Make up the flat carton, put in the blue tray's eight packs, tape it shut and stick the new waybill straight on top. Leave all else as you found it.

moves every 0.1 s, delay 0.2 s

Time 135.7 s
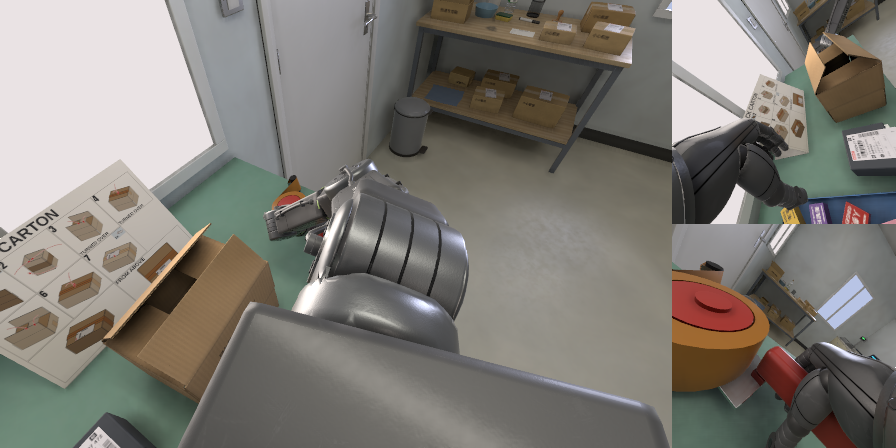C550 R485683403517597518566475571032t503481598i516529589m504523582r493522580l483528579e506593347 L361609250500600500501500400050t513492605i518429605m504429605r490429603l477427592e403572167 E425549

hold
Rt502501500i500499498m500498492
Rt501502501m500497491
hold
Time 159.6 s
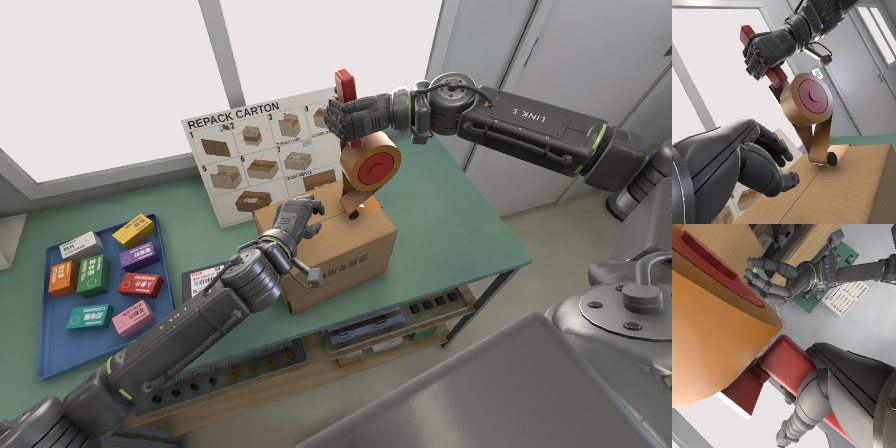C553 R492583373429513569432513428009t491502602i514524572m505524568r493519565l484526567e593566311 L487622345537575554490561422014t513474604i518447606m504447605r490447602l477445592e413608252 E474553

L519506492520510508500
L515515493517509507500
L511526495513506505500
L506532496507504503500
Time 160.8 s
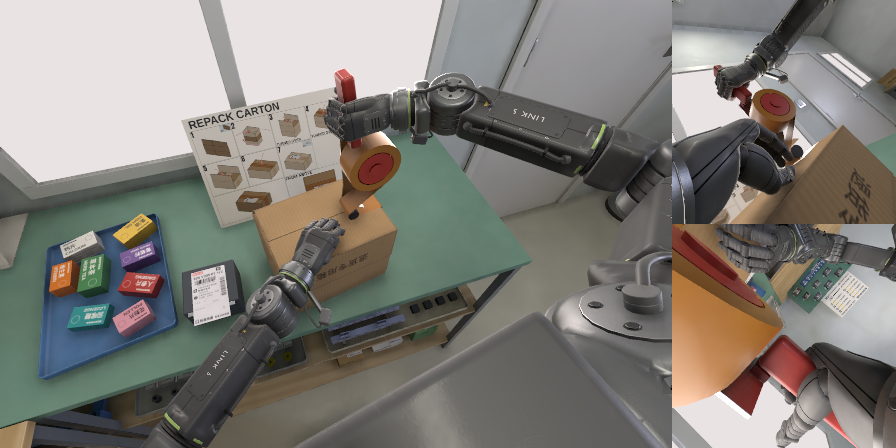C553 R492583373429513569432513428009t491502602i514524572m505524568r493519565l484526567e593567311 L496636344539561569470579446006t513465602i518447606m504447605r490447602l477445592e432621239 E474553

Lt500516504
Lt500518504
Lt501519504
Lt501521504
Lt501522504
Lt501524504
Lt501525504
R501500499 Lt501526504
Lt501527503
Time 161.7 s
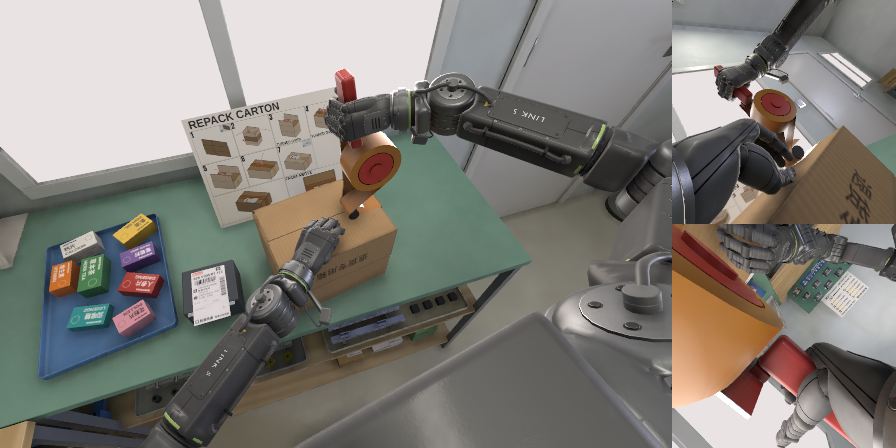C553 R492583373429513569432513428009t491502602i514524572m505524568r493519565l484526567e593567311 L496635344539561569470579446007t513467603i518447606m504447605r490447602l477445592e432621239 E474553

Lt501528503
Lt501529503
Lt501530502
Lt501531502
Lt501532502
R498500497501501499500 Lt501533502
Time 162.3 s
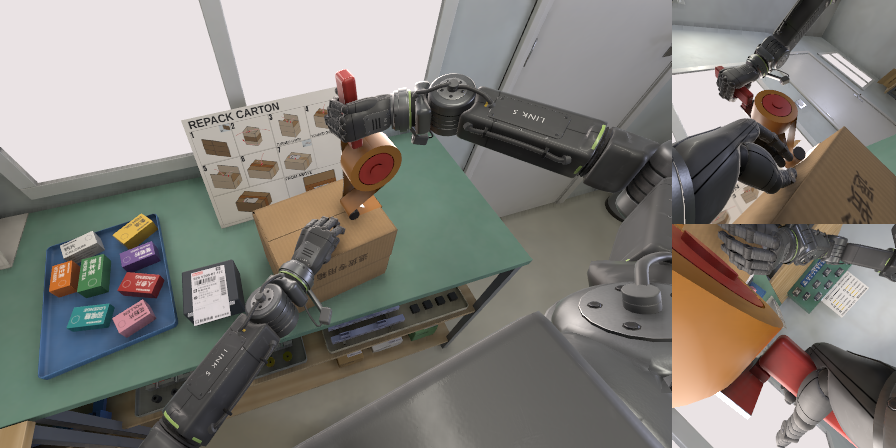C553 R492583373429513569432513428009t491502602i514524572m505524568r493519565l484526567e593567311 L496635344539561569471579446009t513469604i518447606m504447605r490447602l477445592e432621239 E474553

R492502493503503497500 L500504500500500501500t501533501
R487505490505504496500 Lt501534501
R482507488505503495500
R479509487503502495500
R476509487502501495500
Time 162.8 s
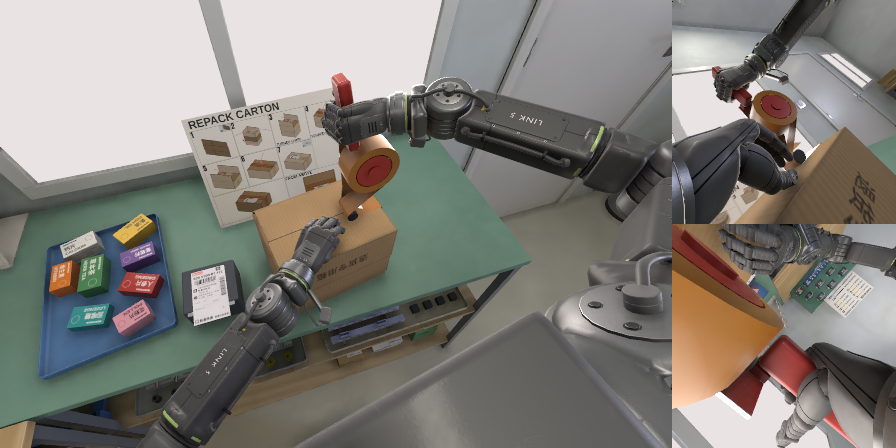C553 R490584372431512571431516430009t491502602i514524572m505524568r493519565l483526567e593566312 L496634344539561569470579447011t513471604i518447606m504447605r490447602l477445592e431621240 E474553

R472509487502500496500
R470509486502500496500 Lt500531500
R469508486502500497500t502505502 Lt499530500
R468507485502500498500t503506502
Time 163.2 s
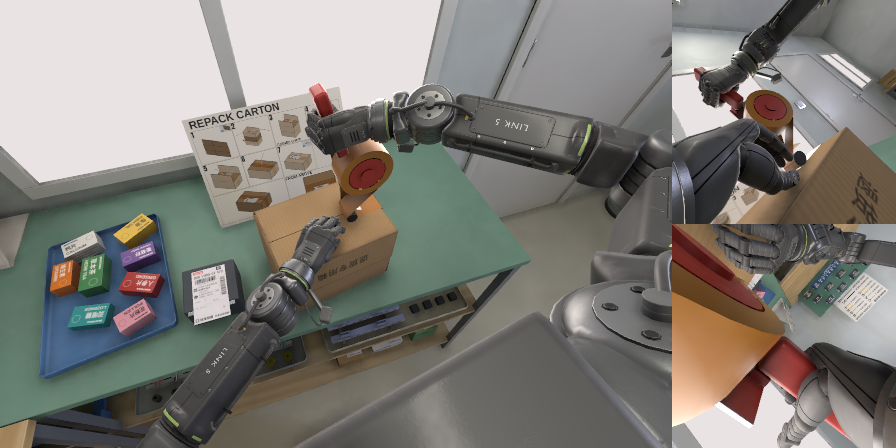C553 R483585369433514573431523432011t489500601i514524572m504524568r492519565l483526567e591565316 L496634345539561569470579447013t514472604i518447606m504447605r490447602l477445592e431621241 E474553

R468506484501500499500 L499506501t498529501
R469506484501499499500t504507503
R471506484501499500500
R471506483501499500500 Lt498529501
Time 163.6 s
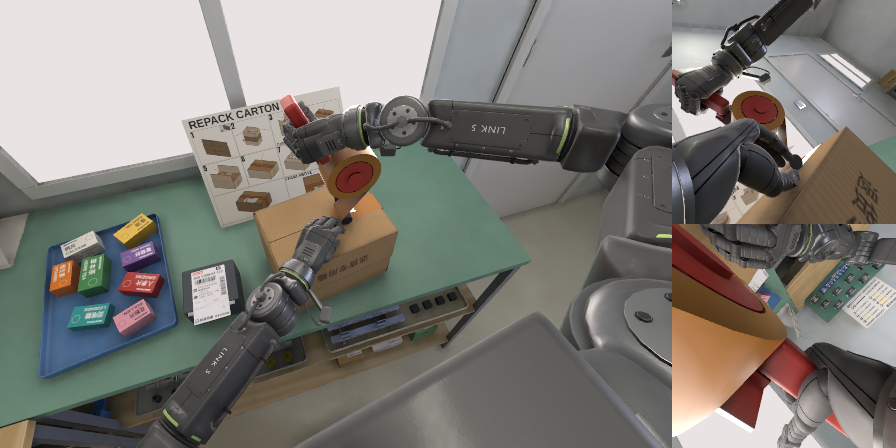C553 R475587365434517573432530433012t489499601i514524572m504524568r492519565l483526568e585559321 L496634344539561569470579447013t515472603i518447606m504447605r490447602l477445592e431621240 E474553

R470507482501500500500 Lt497529501
R469507483501500500500
R470507486501501500500 L498506501
R470508487501501500500 Lt497529501
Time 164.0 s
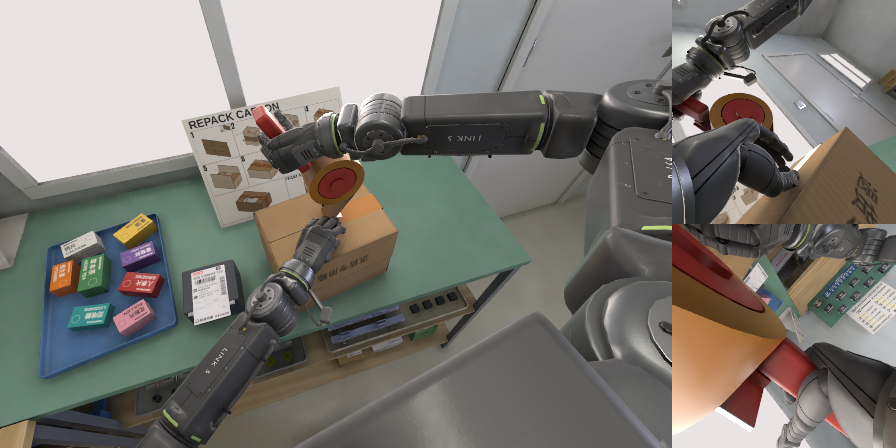C553 R466588360434518573435534432013t489498600i514524572m504524568r492519565l483526568e579557325 L496634344539561569470579447013t514472604i518447606m504447605r490447602l477445592e431621240 E474553

R470508487501501500500
R469506486501501500500 Lt496530501
R468504485500501500500e472522506 Lt495529501r499499500l504500500
R466503484500502501500e471522505 Lt493529501
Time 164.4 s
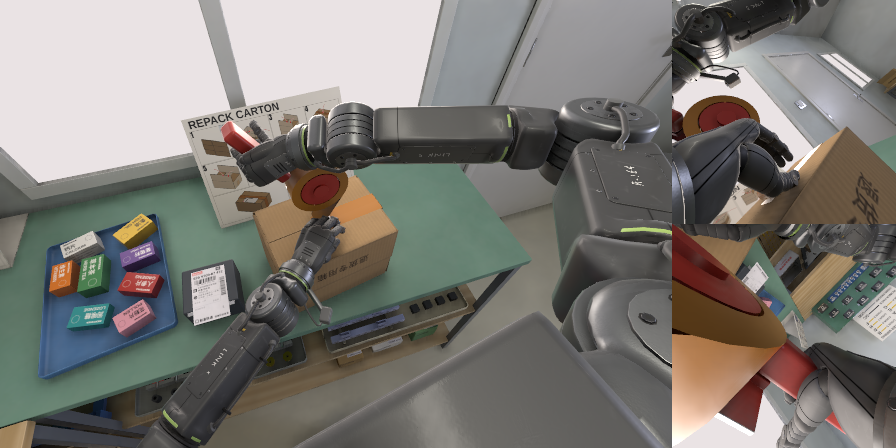C553 R457590355435519573437540433014t489497600i514524572m504524568r492519565l484527568e571564328 L496634344538561569470579447013t515473604i518447606m504447605r490447602l474445592e431621240 E474553

R465501483499502502500e469522504 L501507499499501500500
R463500481498503502500e467521504 Lt491528500l510498500
R462498480497504502500e465522503 Lt490527500
R461498479497505503500e462523502 Lt490525500l512497501
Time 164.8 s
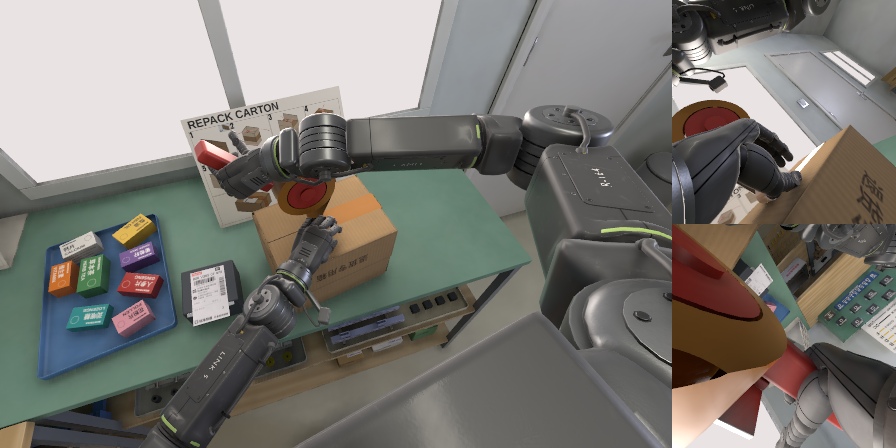C553 R449593351434520573442547434017t490494600i514524572m505524568r493520566l484528569e563568330 L494633343537560571471580447015t516475605i518447606m504447605r489447602l469447591e431622237 E474553

R460496479496506504500e460523501 Lr501500500l514497501
R501498500499500499500e502499500 L500500499500500500500t492522499l515498501
Re511499498 L502500500t493521499l516496501
R518503510t501508502l503498495e518502496 Lt498520500l507496501
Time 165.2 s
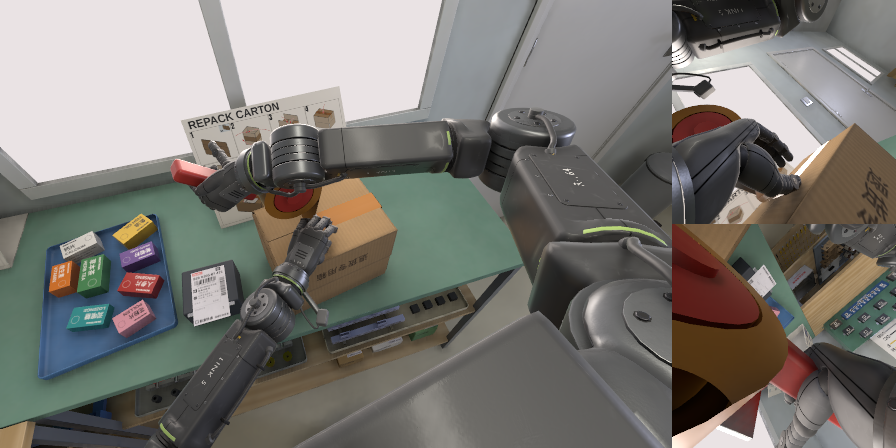C553 R441596347434521572447555435020t490491599i514524572m505524568r493520567l485529570e555569332 L492633343534560573473580447018t512477605i518447606m504447605r489447602l469448590e432622235 E474553

R510503505496504504500t500502501e510507496 Lt498517500l498499500
R503502502l503499496e505505498 Lt498515500l496500500
Rr499499493 Lt500513500
R499502500t502507502m500500496l504498496 Lt501511500l498500500
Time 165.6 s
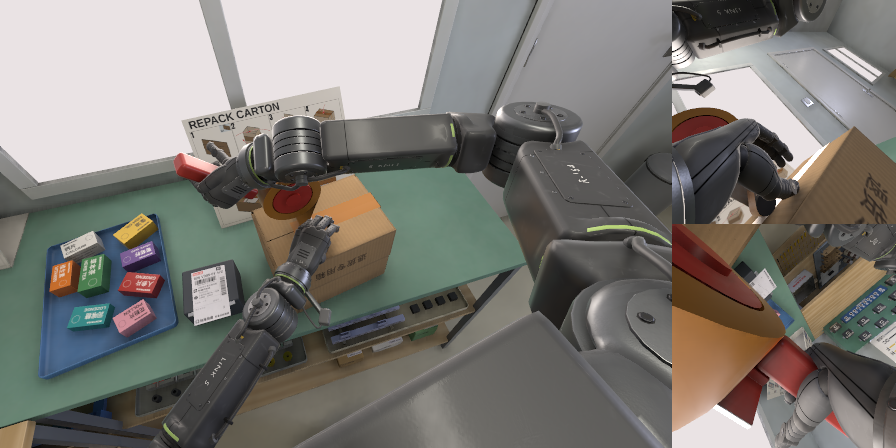C553 R444594348433522571449555434012t491499601i514524572m505524568r493519565l483527568e556568332 L493632343534559573473580447021t508481605i518447606m504447605r490446602l481445592e432622236 E474553

R501501501498501503500 Lt501510500
R505497503495500505500 Lt501509501
R510494506493500508500 Lt501508501
R513491508492500510500 Lt501506501
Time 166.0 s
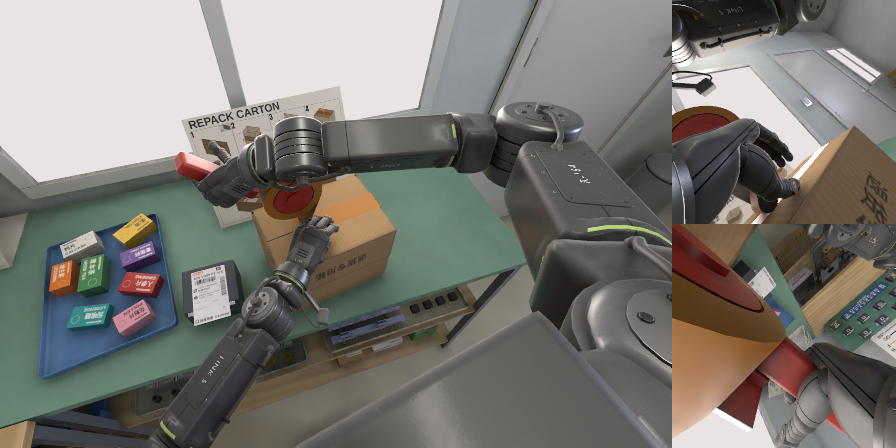C553 R444594349434522572447555435012t491499601i514524572m504524568r492519565l483527569e557567332 L493632343535560572473580447020t510480605i518447606m504447605r490446602l477445591e432622236 E474553

R516491509493500512500 Lt502505501
R517491509493500512500 Lt502504501
R517492509494500513500 Lt502503501
R518493509494500513500e523496492 Lt503502501
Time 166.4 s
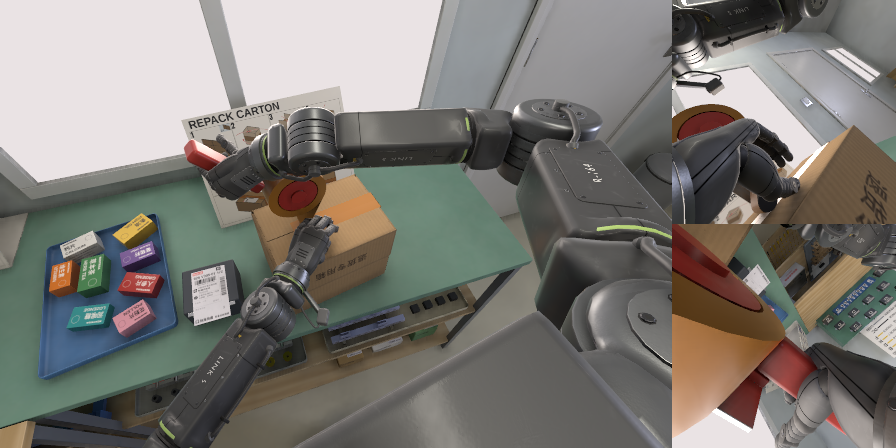C553 R447592351432522570444547431012t491499601i514524572m504524567r492519565l483527569e562566331 L493632343535560572473580447020t511479605i518447606m504447605r490446602l477445591e432622236 E474553

R518494509494500513500e521492493 Lt503502501
R518495508493500513500e520487494 Lt503501501l499500500
R516496508494501512500e517486495
R511499506e513491496 Lt502501500
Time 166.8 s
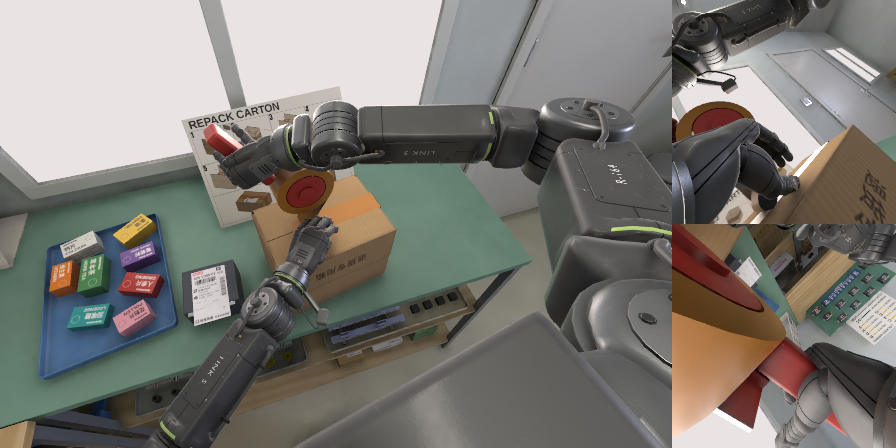C553 R452588353430518569440537429012t491499601i514524572m504524567r492519565l483527569e569564329 L493633343535560572473580447018t512477605i518447606m504447605r490446602l478445591e432622236 E474553

hold
Lt501501500l497500501
R500504499 Lt501500500
hold
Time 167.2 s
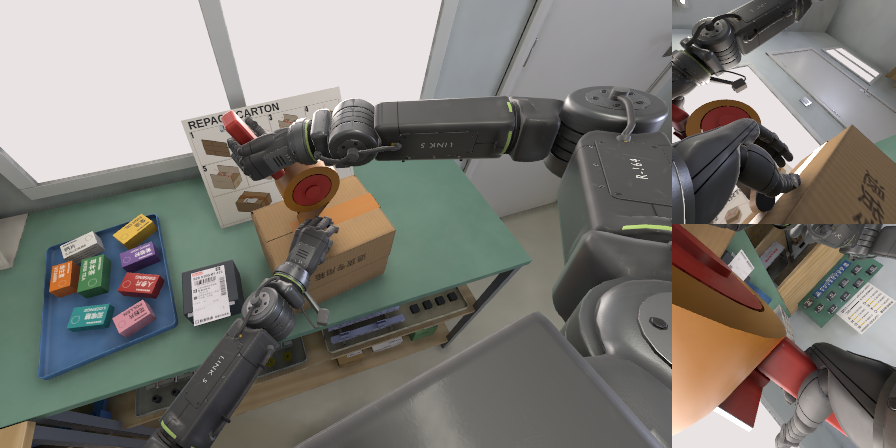C553 R456586356429516569437528428012t491499601i514524572m504524567r492519565l483527569e573560328 L493633343535560572472580447016t514476605i518447606m504447605r490446602l478446591e432622236 E474553

Lt500499500l497499500
L501497499t499498500
L505495499l497499500
L508495498l496499500
L509498498
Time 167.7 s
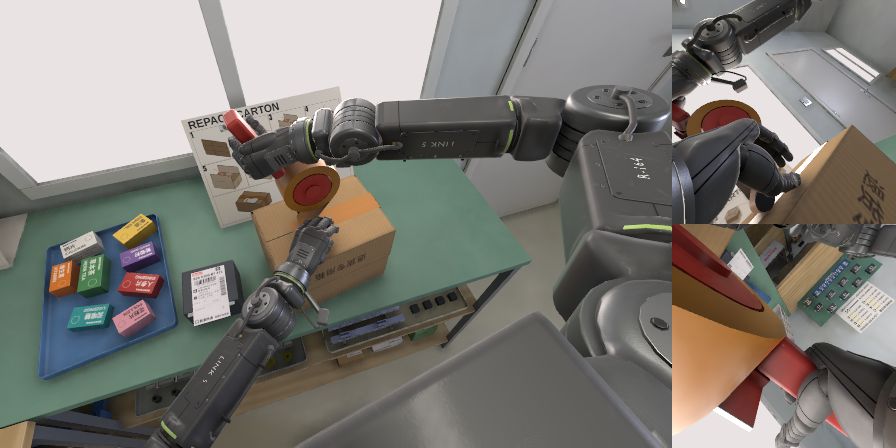C553 R456586356429516569437528428012t491499601i514524572m504524567r492519565l483527569e573560328 L493633343535560572473580446015t514475605i518447606m504447605r490446602l478446592e432622236 E474553

L507504498
L504509499l501500500
L502509499l502500500
hold
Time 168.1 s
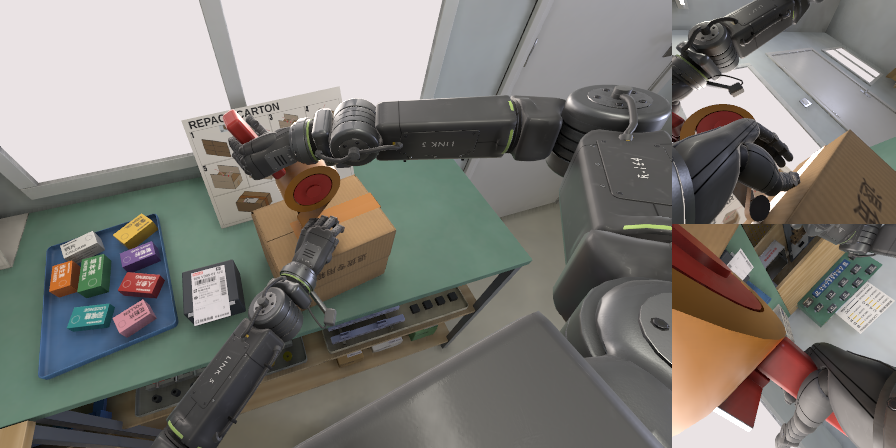C553 R457586356429515568437528428012t491499601i514524572m504524567r492519565l483527569e573560328 L496633343535560572473580447015t513474605i518447606m504447605r490446602l474445592e434622237 E474553

Ll501501500
L500502500t500503500
Lt500504500
Lt500505501
R500506499 Lt500506501
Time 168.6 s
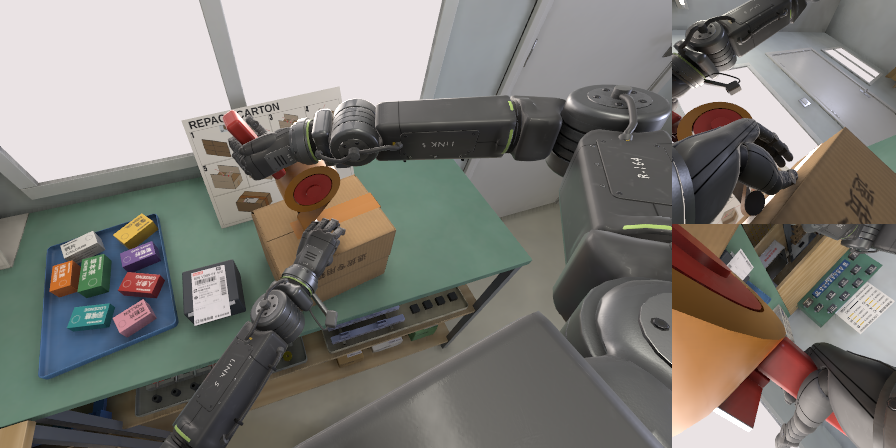C553 R456586356429515568437528428012t491499601i514524572m504524567r492519565l483527569e573560328 L496635343535560572473580447011t513470603i518447606m504447605r490446602l476446592e437623235 E474553

R498511499 L499502500t500507501
R496515499499501502500
R492517497 L499503500t500508502
R489517496499502502500 Lt500509502
R486516495499501503500
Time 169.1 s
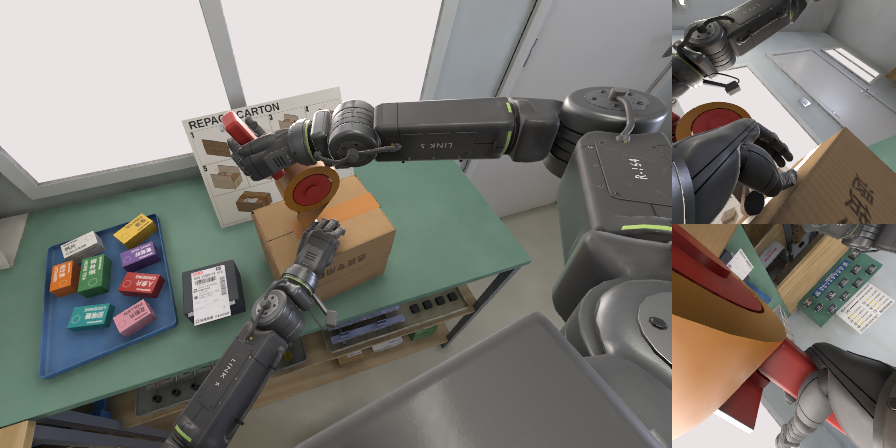C553 R456587356429516569437528428012t490499601i514524572m504524567r492519565l483527569e572561328 L496635343535560572473580447011t513471603i518447606m504447605r490446602l476446592e437623236 E474553

R484515495499501504500l505498495 Lt499510502
R482513494499500505500 Lt499511502
R481511493l505497494
R480509492498500507500 Lt499512503
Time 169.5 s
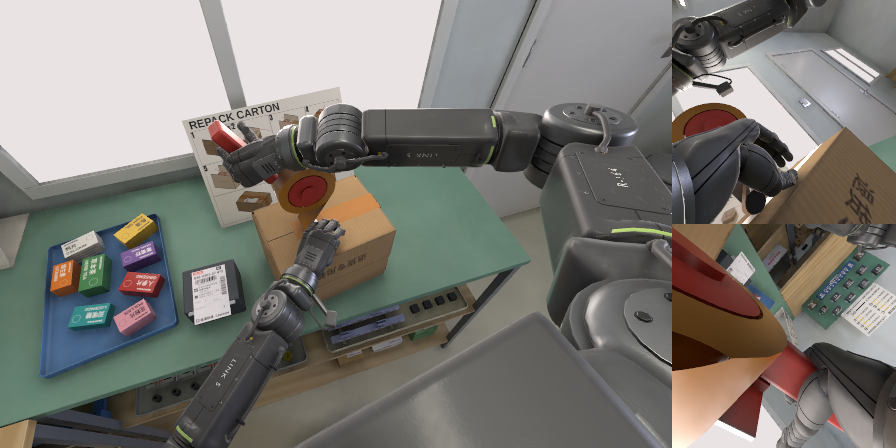C553 R452589354431519570437532429015t489496600i514524572m504523568r492519565l483527569e568566330 L496635343535560572473580447011t513471603i518447606m504447605r490446602l476446592e437623236 E474553

R479509492 Lt499513503
R479509492 Lt499514503
R479509492497501509500
R480509492 Lt499515502
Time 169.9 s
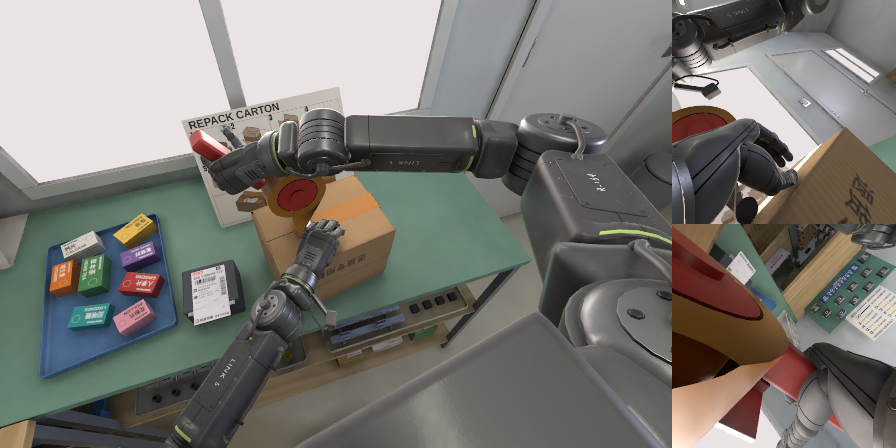C553 R446590351431520569439535429016t489495599i514524572m504523568r492519565l483528569e563570330 L496635343535560572473580447011t513471604i518447606m504447605r490446602l476446592e436623236 E474553

R481509494498501509500
R487508497 Lt500516502
Re499518493
Lt500517502
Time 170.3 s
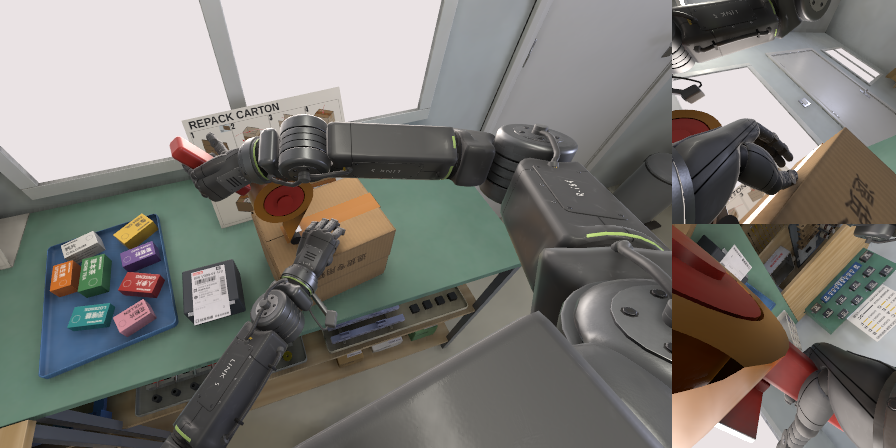C553 R441591348431520570439536429016t489494599i514524572m504523568r492519565l483528569e557574331 L496634343535560572473580447011t513471604i518447606m504447605r490446602l476446592e436623236 E474553

R497507501
R497507501 Lt499518501
hold
R492507499 Lt500518501
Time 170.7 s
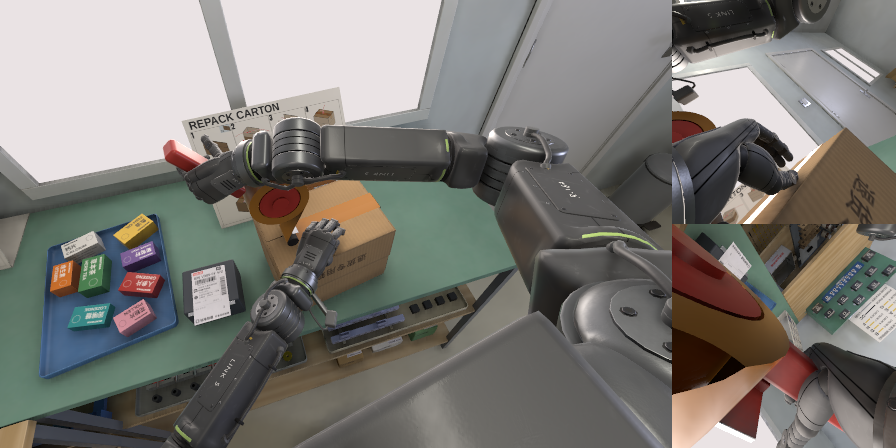C553 R439591348432520570439537430016t489494599i514524572m504523568r492519565l483528569e555575331 L496635343535560572473580447012t513472604i518447606m504447605r490446602l476446592e436623236 E474553

R487506496497500509500 L499504501t500519502
R482506494
R480506493
R479506492498500508500 Lt500519502
R480506492e486520494 Lt500520502
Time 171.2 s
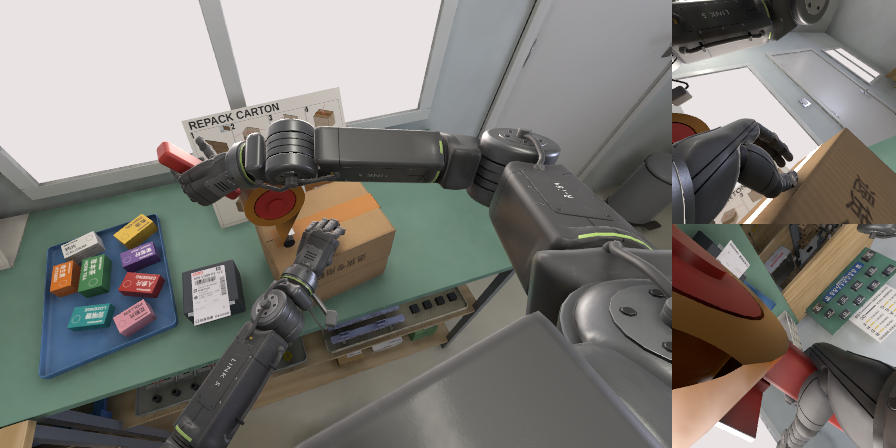C553 R437591347432521570439537430016t489495599i514524572m504523568r492519565l483528569e553576331 L496634343535560572473580447013t513472603i518447606m504447605r490446602l476446592e436623236 E474553

R480506492498500507500e486521493
R480506492498500507500e485520493 Lt499520503
R480506492499501506500e485519493
R480507492499501505500e485518493 Lt499521503
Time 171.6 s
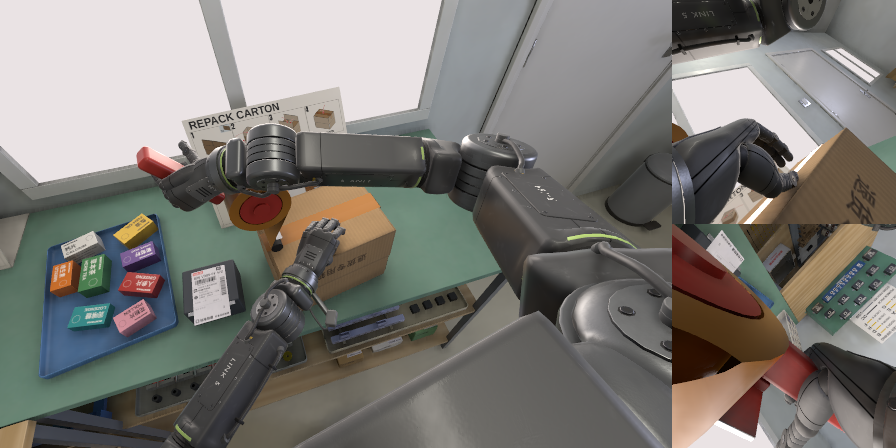C553 R431591344432521570440538430016t489495599i514524572m504523568r492519565l483528569e547578331 L496634343535560572473580447013t513473603i518447606m504447605r490446602l476446592e436623236 E474553

R480507491e484516493
R481502492500500504500t500504501e483513494
R483500490501500500500l505500496e482505497 Lt499522501
R484499489502500497500e480501499 Lt499523501
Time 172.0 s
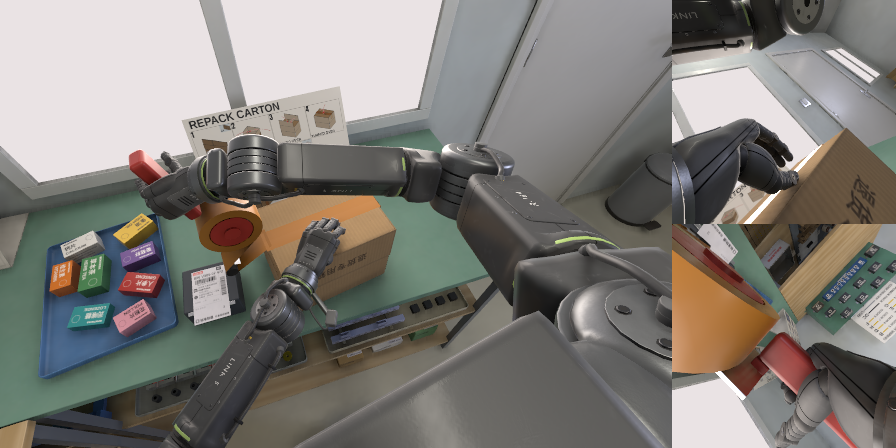C553 R425593341431520570439536430010t492502602i514524572m504524568r492519564l483525567e541582329 L496634343535560572473580447012t513472605i518447606m504447605r490446602l476446592e436623236 E474553

R483500489502500495500t500501500l506499496e478498500
R482501490503500494500t499503500e477496500 Lt499523501
R482501491503500494500t497504499m500499495e477496499
R483502491503500494500e478495499 Lt499524501
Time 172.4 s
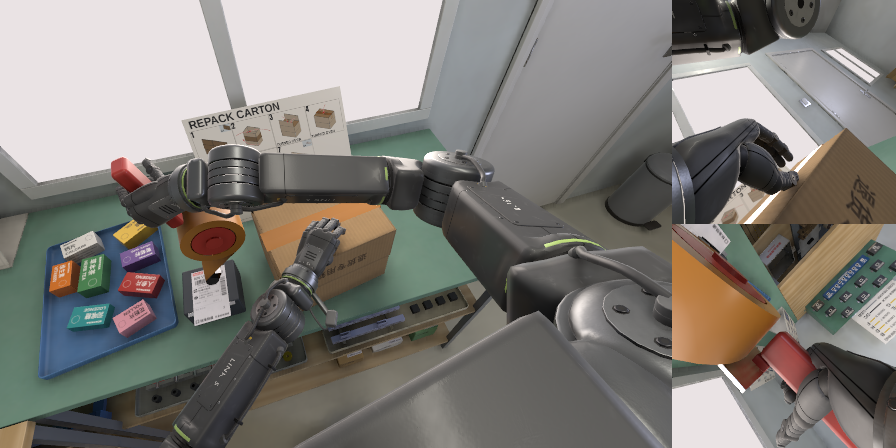C553 R419593338432520570439539431008t491503602i514524572m504524568r493519564l484524567e533583328 L496634343535560572473580447013t512472605i518447606m504447605r490446602l476446592e436623236 E474553

R488501492e483496499
R493500494e490496500 Lt499524501
R497499497e495496501
hold
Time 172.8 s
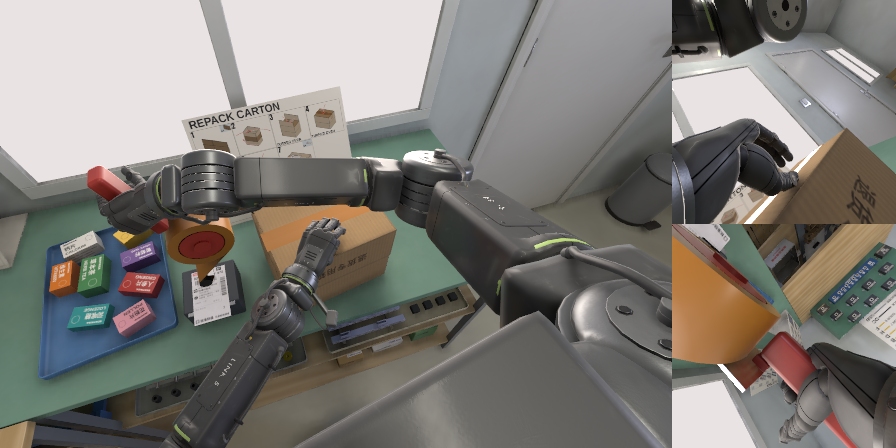C553 R414594335433521571441543432005t489506602i514524572m504524567r493519564l484524567e529583328 L496634343535560572473580447013t513473604i518447606m504447605r490446602l476446592e437623235 E474553

Lt499523501
hold
Lt499523501
hold
R501500500
hold
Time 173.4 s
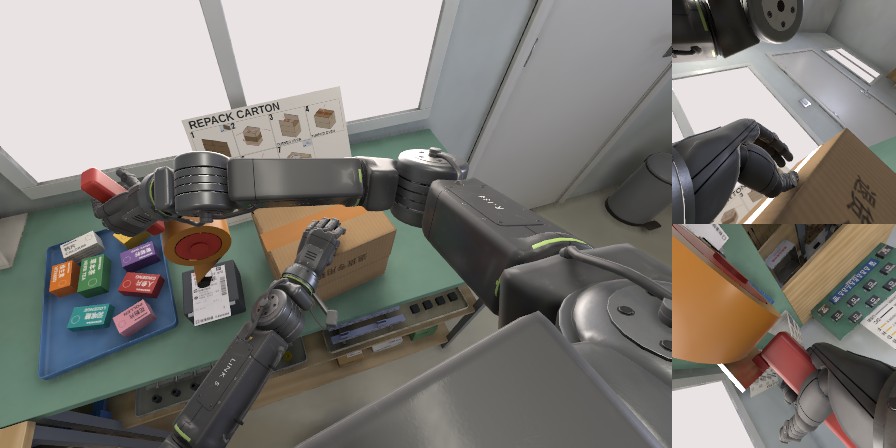C553 R413594335433521571441544432005t489506602i514524572m504524567r493518564l484524567e527582328 L496634343535560572473580447013t513473604i518447606m504447605r490446602l476446592e437623235 E474553

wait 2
R502505499503499492500
R504512500506498485500 Lt499524502
R505517500508497479500
R505518500509497477500
R505519500509498476500
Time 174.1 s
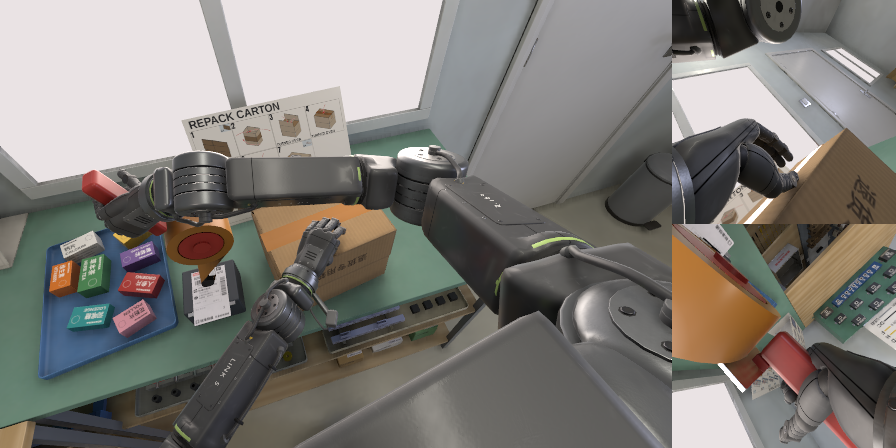C553 R413595335433523571444548433005t489506602i514524572m504524567r493518564l484524567e527581328 L496634343535560572473580447013t513473604i518447606m504447605r490446602l476446592e437623235 E474553

R505519500509498476500e480480502
R506517501508498477500e482480502
R508514502508498480500e487482502
R512508504506499485500
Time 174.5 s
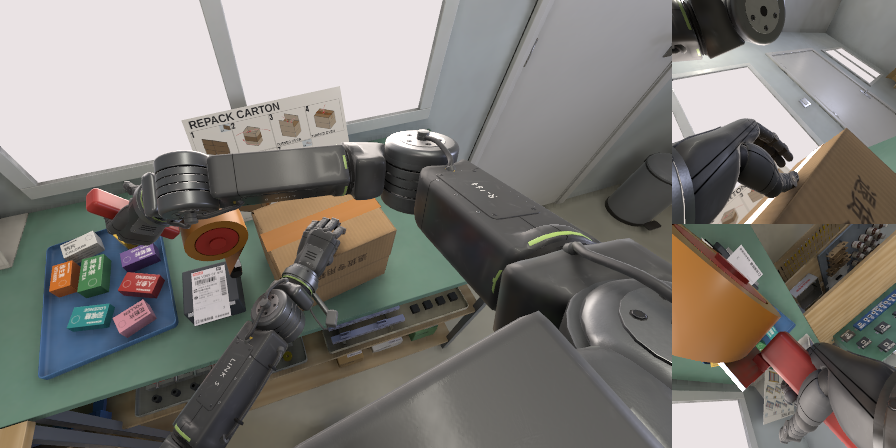C553 R415602335438531572460566437005t489506602i514524572m504524567r493518564l484524567e522575330 L496634343535560572473580447014t513473604i518447606m504447605r490446602l476446592e437623235 E474553

R516502506504499489500
R518497507502500493500
R517496507501500495500
R512498505l506499495
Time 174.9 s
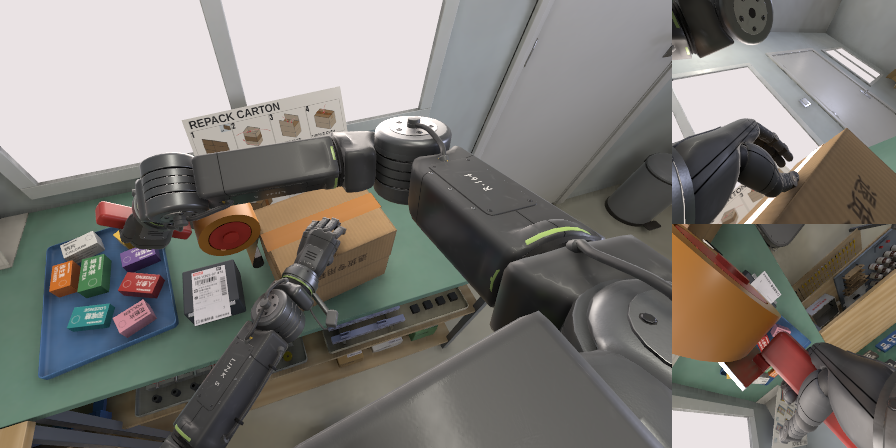C553 R418606337442536573473577442005t489506602i514524572m504524567r493518564l484524567e520571330 L496634343535560572473580447013t513473604i518447606m504447605r490446602l476446592e437623235 E474553

R507501503
R502507501501500496500l507499494 Lt498523501
R500513499
R497517498502500495500t497503499
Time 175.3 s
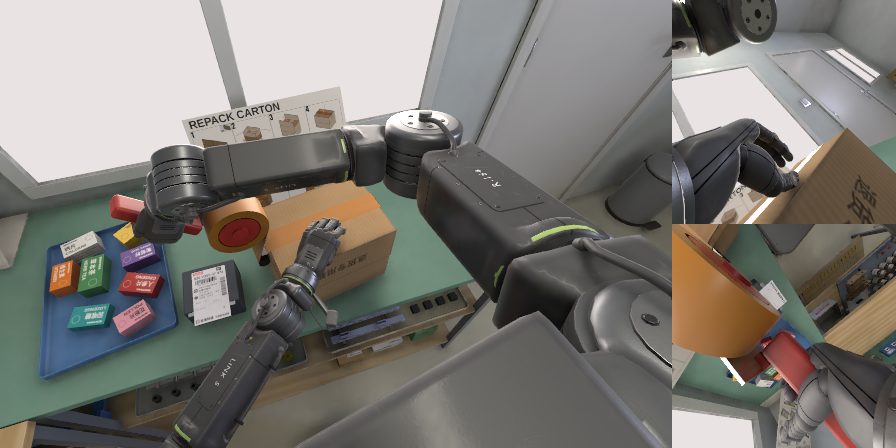C553 R422605339443537574475578442005t489506602i514525573m505524567r493518564l484523566e523570331 L496634343535560572473580447014t513473604i518447606m504447605r490446602l476446592e437623235 E474553

R495518496
R489515493 Lt497523502
R482512489501499497500
R475509486
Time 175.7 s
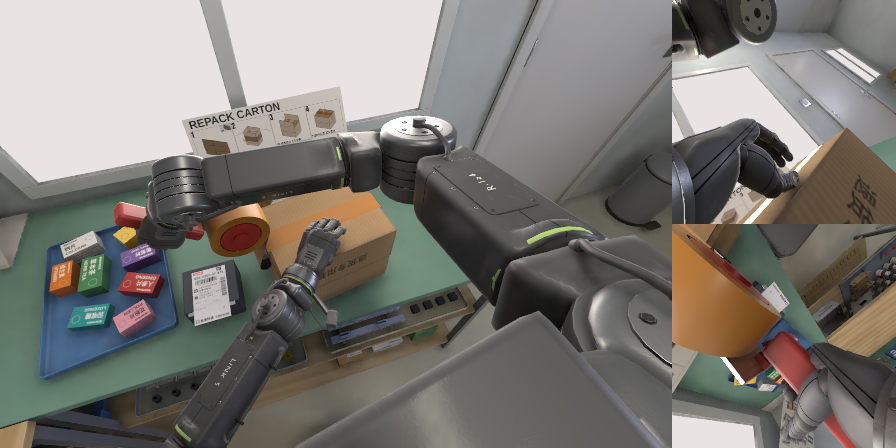C553 R421610338444538574477579443004t488507601i514525573m505524567r493518564l484522566e521572330 L496634343535560572473580447013t513473603i518447606m504447605r490446602l476446592e437623235 E474553

R472505485t498503499
R476494487500500499500t496504499l507499494e476497491
R483480490499500501500t495505498l507499493e485489497
R492463494498500503500e495483503
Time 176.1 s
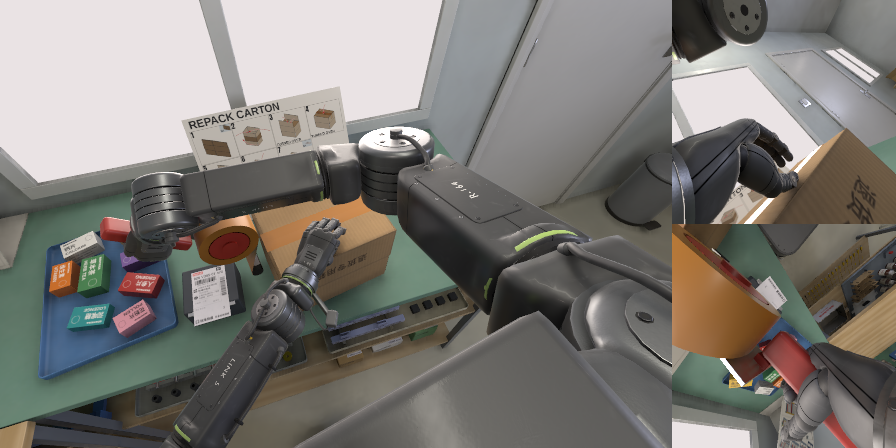C553 R414614335444538574479580443003t488508601i514525573m505524567r493518564l484522566e514574327 L496634343535560572473580447013t513473604i518447606m504447605r490446602l476446592e437623235 E474553

R498451497497500505500t496506499e502479507
R503444500497500506500t497506499e509477510
R507442502496500506500e513476511
R515442507496500507500t497507499e522479513
